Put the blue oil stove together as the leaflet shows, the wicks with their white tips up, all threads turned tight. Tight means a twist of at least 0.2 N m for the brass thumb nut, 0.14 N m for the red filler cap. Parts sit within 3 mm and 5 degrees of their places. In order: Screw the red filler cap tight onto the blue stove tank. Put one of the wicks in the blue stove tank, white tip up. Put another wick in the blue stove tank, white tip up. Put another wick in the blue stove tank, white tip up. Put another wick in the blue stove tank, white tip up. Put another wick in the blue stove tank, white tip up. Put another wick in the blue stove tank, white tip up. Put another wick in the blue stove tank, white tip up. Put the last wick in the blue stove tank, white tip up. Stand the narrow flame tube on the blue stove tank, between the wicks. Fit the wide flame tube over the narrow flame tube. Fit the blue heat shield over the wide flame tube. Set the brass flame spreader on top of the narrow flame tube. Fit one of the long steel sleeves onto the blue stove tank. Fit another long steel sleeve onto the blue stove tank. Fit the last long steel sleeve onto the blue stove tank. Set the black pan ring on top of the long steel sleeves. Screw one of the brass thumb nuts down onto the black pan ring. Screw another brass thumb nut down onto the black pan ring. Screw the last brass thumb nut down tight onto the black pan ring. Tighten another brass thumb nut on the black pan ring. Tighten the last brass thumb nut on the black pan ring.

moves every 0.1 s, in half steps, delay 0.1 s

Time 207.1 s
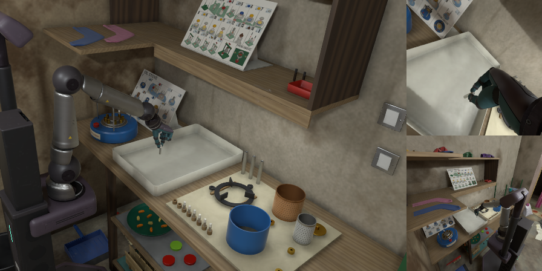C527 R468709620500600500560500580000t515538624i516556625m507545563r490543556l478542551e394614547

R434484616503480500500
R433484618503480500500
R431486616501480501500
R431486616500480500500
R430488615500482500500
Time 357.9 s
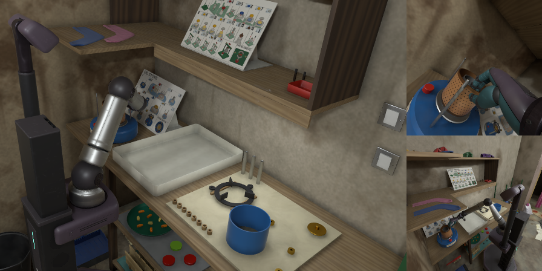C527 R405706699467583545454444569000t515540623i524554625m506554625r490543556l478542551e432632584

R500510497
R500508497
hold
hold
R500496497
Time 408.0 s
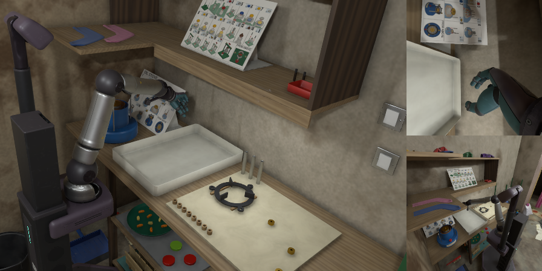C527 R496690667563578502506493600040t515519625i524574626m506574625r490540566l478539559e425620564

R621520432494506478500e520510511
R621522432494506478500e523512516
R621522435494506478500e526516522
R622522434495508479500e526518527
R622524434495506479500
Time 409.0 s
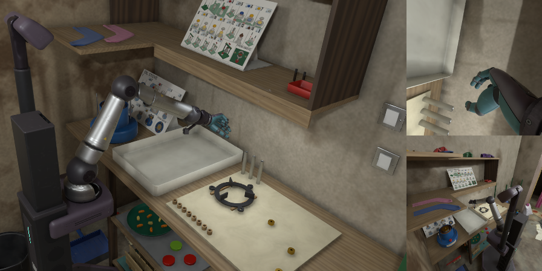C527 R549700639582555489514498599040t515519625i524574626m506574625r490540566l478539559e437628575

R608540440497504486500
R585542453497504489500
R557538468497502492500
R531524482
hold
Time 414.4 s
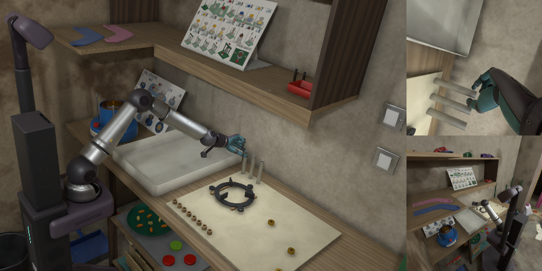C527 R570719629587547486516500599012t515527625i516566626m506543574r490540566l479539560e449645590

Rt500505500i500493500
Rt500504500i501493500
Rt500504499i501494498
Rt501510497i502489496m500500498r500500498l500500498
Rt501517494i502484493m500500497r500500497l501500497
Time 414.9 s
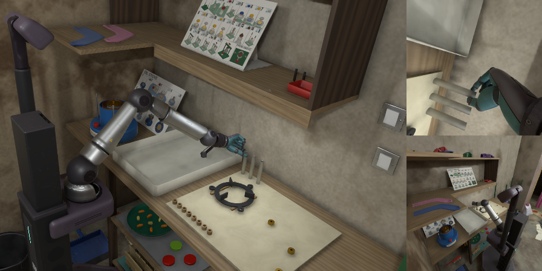C527 R570719629587547486516500599006t515530625i516559626m506543574r490540566l479539560e449645590

R499498499t502519494i503484494m500500497r500500497
R499494499t502519494i503483494m500500497r500500497l501501497
R499478499m500500497r500500497
R499462499m500500497r500500497l500500498
R497448497500498497500m500500497r500500497l500500498
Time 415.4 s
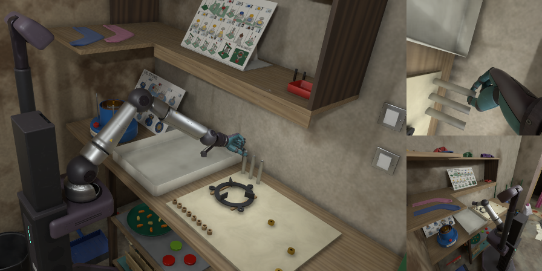C527 R570717629587547486516500599005t516531625i517559626m506544569r490540561l479540555e449645589

R489446500499496499500
R465442508500490500500m500500497r500501497l500501498e475460468
R438440516500486500500e461450463
R410440526500480500500m500500497l500501498e445440459
R392442530500474500500m500501498r500501498e440438452
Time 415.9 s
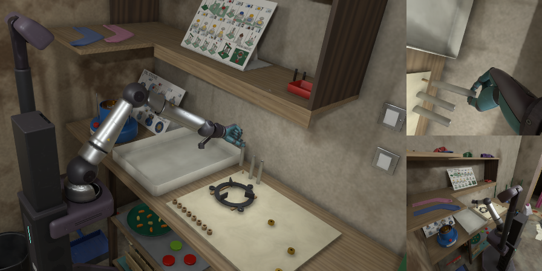C527 R564705631588547491510500599005t515531625i517558626m507544565r490541558l478541552e445637583

R381446534500470500500
R377452535501468501500
R377454535501466501500t503519494m500501499r499502499l500501500
R377456532499464501500
R377458532499462501500
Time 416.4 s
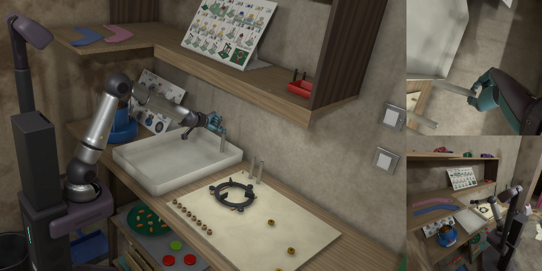C527 R539694640588546511488499599005t515531625i517558626m507545563r490543556l478542551e432624572

R377458532499462501500
R375460534501460501500
R377460535501458501500
R377462535500458500500
R378462534499456501500
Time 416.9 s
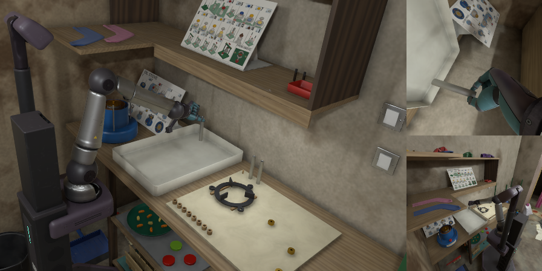C527 R512685648581546536460500592006t515532625i517559626m507545563r490543556l478542551e420618561

R378464534499456501500
R379464532499456501500
R378464534500456500500
R377464535501456501500
R378464534501456501500
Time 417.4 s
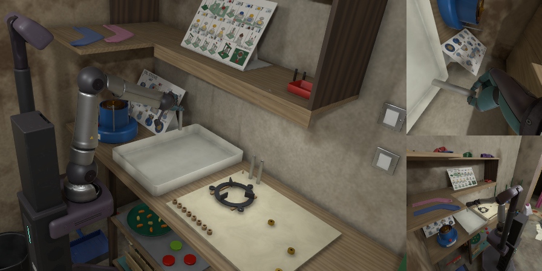C527 R485678657566547559433501574006t515532625i517559626m507545563r490543556l478542551e412615553

R379466535500456500500
R379466535500458500500
R379466535500458500500t504519494
R378466536500458500500
R378468536500460500500
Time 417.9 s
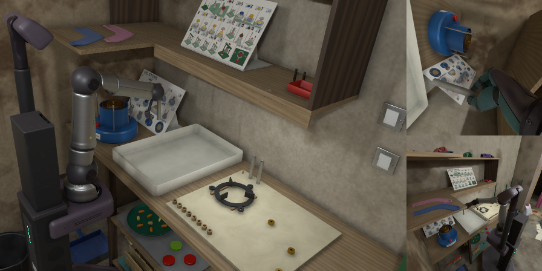C527 R458671666544547577413500549006t516532625i517559626m507545563r490543556l478542551e408614550

R377470538500460500500
R378470536501462501500
R377472538500462503500
R377474538499464501500
R378478539500468500500
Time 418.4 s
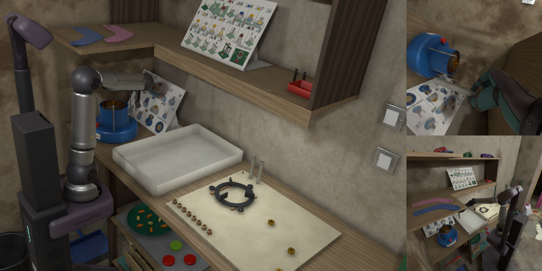C527 R431665675520547586403500523006t517532625i517559626m507545563r490543556l478542551e408614551

R377482538500470500500
R384488536501474501500
R395498533501476501500
R424510522501482501500
R454520511
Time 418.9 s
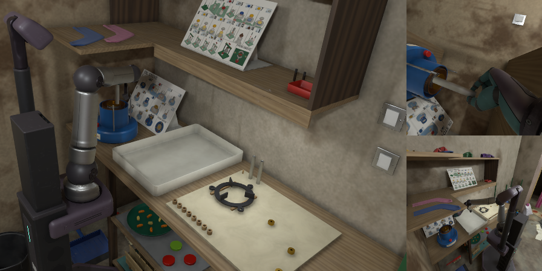C527 R405663684502547588400500502006t517532625i517559626m507545563r490543556l478542551e409615556

R479518502500494500500
hold
hold
R500498497
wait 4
R501496496
hold
hold
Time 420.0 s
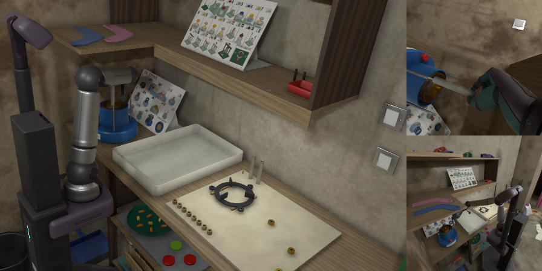C527 R401665685499547588400500498006t517532625i517559626m507545563r490543556l478542551e409616559

R501498499
R503498503
R502502504
R500504503
R500508500
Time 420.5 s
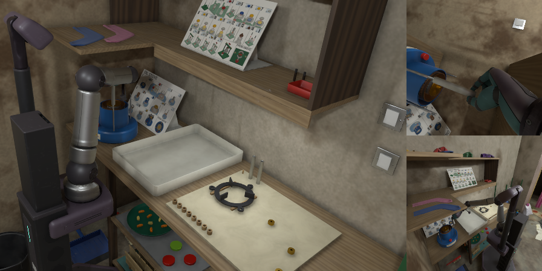C527 R401665686499547588400500498006t517532625i517559626m507545563r490543556l478542551e410616559

R500508497
R500510497
R500510497
R500510497
R500510497
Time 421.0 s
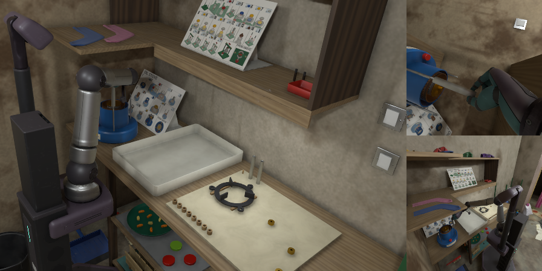C527 R401668686499547588400500498006t517532625i517559626m507545563r490543556l478542551e410616560

hold
R500504497t502519493
hold
hold
hold
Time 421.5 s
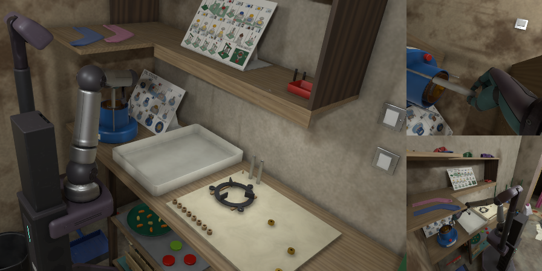C527 R401669686499547588400500498005t517532624i517559626m507545563r490543556l478542551e410616561

R498520493t501518494
R498542490
R498562490
R498566493
R498570496
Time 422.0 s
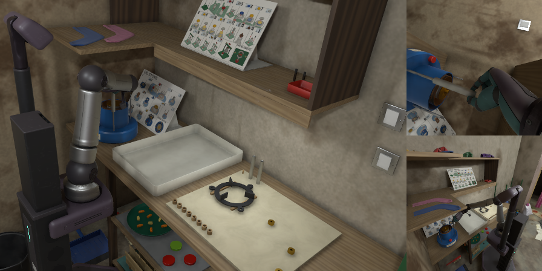C527 R401677685499547588400500498005t516532624i517559626m507545563r490543556l478542551e411616562

R498572496
R500572497
R500570497
R501566496
R501560496
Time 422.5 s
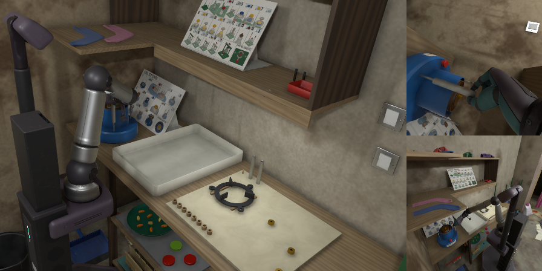C527 R401692685499547588400500498005t516532624i517559626m507545563r490543556l478542551e414618568

R501550496
R500538497
R500530497
R498526496
hold
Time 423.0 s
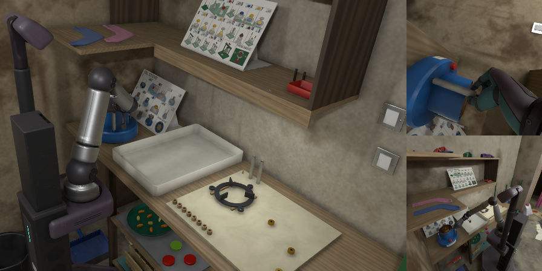C527 R401702685499547588400500498005t516532624i517559626m507545563r490543556l478542551e417621573

R500506497
hold
hold
Rt501509497i501491497
Rt499500500i500499500
Rt500498500i500502500
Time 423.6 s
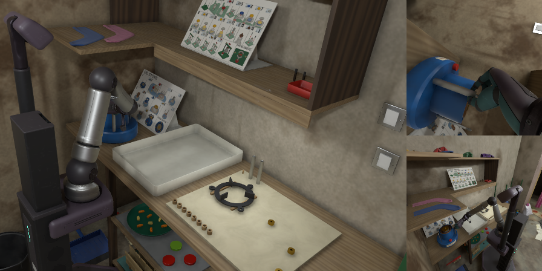C527 R401704685499547588400500498006t516531624i517560626m507545563r490543556l478542551e417621574

Rt500496500i500504500
Rt500491500i499511499m500500502r500499502l500499501
Rt500491500i499512499m500498506r501496504l501498505
Rt500495500i499507500m500498507r500499505l500499503
Rt499499500i499502500m500499507r500499503l501498504
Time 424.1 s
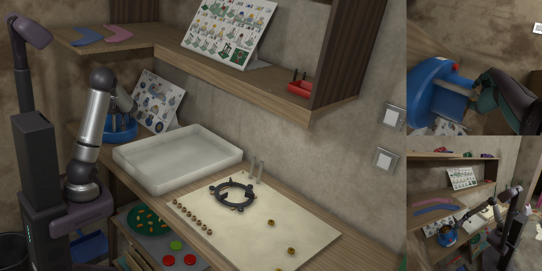C527 R401704685499547588400500498021t516522625i516571625m507544567r490541559l478540554e417621574

R500486497m500500506r500501504l501498503
R500464497l501499504
R500442497i500499500r500501503l500500502
R500432497r500500502l500500502
R508438494500502500500
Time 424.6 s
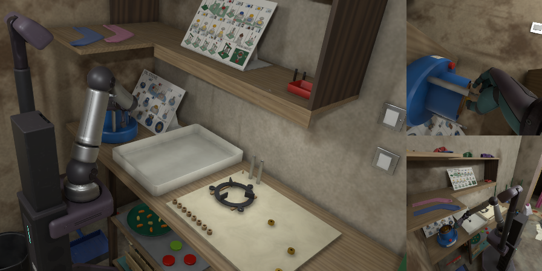C527 R401698685499547588400500498021t515522625i515572626m507543574r490542564l478539559e416620572

R524448487501506499500r500499501
R552462477501512499500r500499501
R581472466500518500500
R605482458500524500500
R617490454500528500500
